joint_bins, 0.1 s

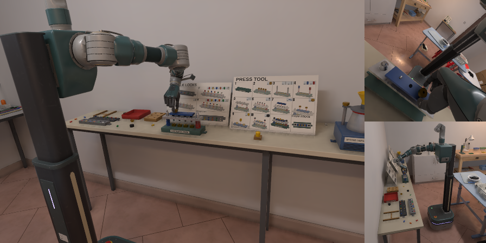R joints 81 27 -101 58 -72 106 27, 538 -178 128, -1 1 -100, -100 -7 0, 20, tips 15 23 124, 15 71 126, 6 44 74, -10 41 65, -21 39 60. Torso joints 774. Base. Camera -549 -750 457, 85 42 -31, 42 -91 -8

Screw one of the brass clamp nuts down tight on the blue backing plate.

134 128 119 143 113 126 99 52 128 128 128 128 128 128 128 128 128 128 128 128 128 128 128 128 128 128 128
